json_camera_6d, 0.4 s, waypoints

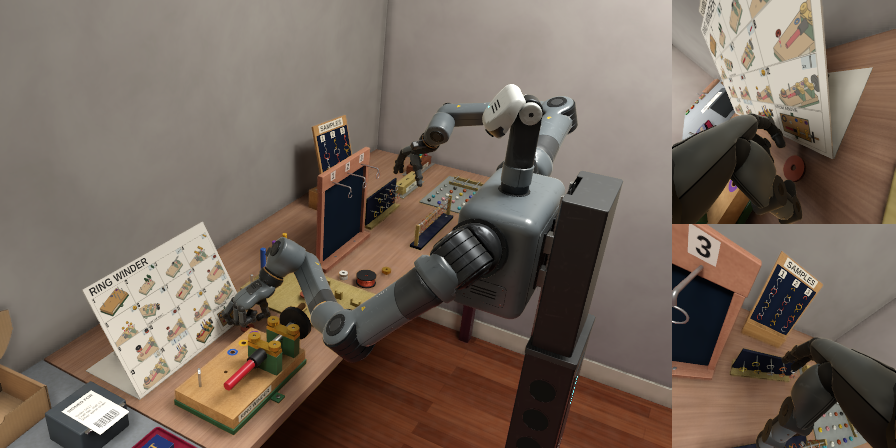R 237 -156 2140, -5 88 47, -50 -43 75, 96, tips 17 -11 122, 29 104 124, 6 105 125, -13 40 67. L -232 261 1729, -3 88 47, 87 -21 44, 30, tips 17 -14 108, 27 -78 109, 6 -44 74, -13 -41 67. Base. Camera 1069, 4 -88 -47
{"right": {"position": [0.237, -0.156, 2.140], "rotation": [-0.864, 0.196, -0.463, -0.500, -0.426, 0.754], "gripper": 0.096, "thumb": [0.017, -0.011, 0.122], "index": [0.029, 0.104, 0.124], "middle": [0.006, 0.105, 0.125], "ring": [-0.013, 0.040, 0.067]}, "left": {"position": [-0.232, 0.261, 1.729], "rotation": [-0.489, -0.425, 0.762, 0.872, -0.207, 0.444], "gripper": 0.030, "thumb": [0.017, -0.014, 0.108], "index": [0.027, -0.078, 0.109], "middle": [0.006, -0.044, 0.074], "ring": [-0.013, -0.041, 0.067]}, "base": [0.000, 0.000, 0.000]}

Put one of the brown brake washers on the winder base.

{"right": {"position": [0.237, -0.156, 2.140], "rotation": [-0.864, 0.196, -0.463, -0.500, -0.426, 0.754], "gripper": 0.096, "thumb": [0.017, -0.010, 0.122], "index": [0.029, 0.104, 0.124], "middle": [0.006, 0.105, 0.125], "ring": [-0.013, 0.040, 0.066]}, "left": {"position": [-0.233, 0.282, 1.740], "rotation": [-0.489, -0.426, 0.761, 0.872, -0.206, 0.445], "gripper": 0.030, "thumb": [0.017, -0.014, 0.108], "index": [0.026, -0.078, 0.109], "middle": [0.006, -0.044, 0.074], "ring": [-0.013, -0.041, 0.067]}, "base": [0.000, 0.000, 0.000]}
